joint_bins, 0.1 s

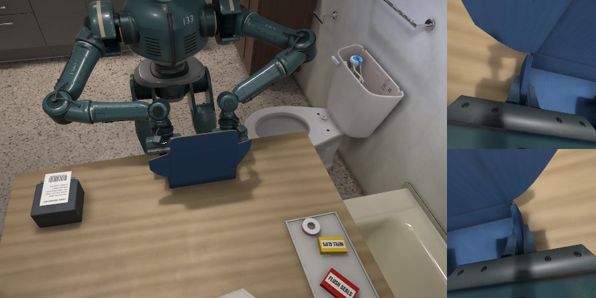R joints 68 31 -84 112 -140 87 82, 486 -80 35, 52 -1 -85, -3 -100 0, 9. L joints 98 37 -119 115 -129 63 92, 490 135 33, 52 -1 -86, -2 -100 0, 8. Torso joints 354. Base. Camera 1167 -98 924, -63 19 -75, 24 97 4

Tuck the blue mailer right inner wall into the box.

128 127 127 127 127 128 128 0 128 127 128 127 128 128 128 0 128 128 128 128
